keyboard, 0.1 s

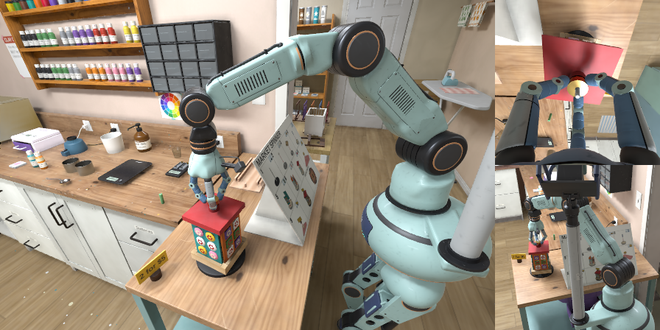R -113 383 501, 0 100 0, -77 0 -63, 29, tips 0 -23 147, 21 10 147, -18 12 147. Base. Camera 603, -2 49 87, 100 5 0

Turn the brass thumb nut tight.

> z10 thumb 0 -3 0 index 2 2 0 middle -3 1 0
